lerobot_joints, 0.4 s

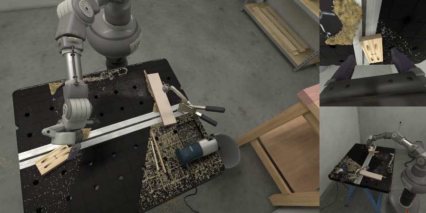R joints 83 72 38 51 111 -57 -104, 235 -711 69, -19 -42 -89, 92 -40 0, 94. Torso joints 105. Camera 554 -780 823, -8 48 -87, 89 43 16
{"j1.pos": 83.2, "j2.pos": 72.5, "j3.pos": 38.4, "j4.pos": 50.9, "j5.pos": 111.0, "j6.pos": -57.0, "j7.pos": -104.0, "grip.pos": 100, "t1.pos": 105.3}

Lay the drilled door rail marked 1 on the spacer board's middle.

{"j1.pos": 82.3, "j2.pos": 75.0, "j3.pos": 38.5, "j4.pos": 46.1, "j5.pos": 110.9, "j6.pos": -57.4, "j7.pos": -106.2, "grip.pos": 100, "t1.pos": 105.3}
